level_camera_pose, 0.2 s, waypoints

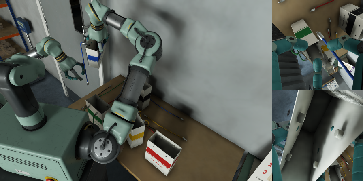R -174 461 842, -12 88 45, 96 22 -18, 64, tips 0 -48 147, 31 19 146, -25 25 145. L -290 662 803, 50 87 2, 43 -27 86, 39, tips 0 28 132, 24 -14 132, -24 -14 132. Base. Camera 1801, 4 68 73, 100 -6 0
R457615461488588545596522482064t500500500i500500500m500500500 L428665451550587502543473586039t500500500i500500500m500500500 B500500500

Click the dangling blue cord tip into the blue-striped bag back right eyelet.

R457615461488588545596522482049t500512498i499493499m500495500 L429668451549587503542473586040
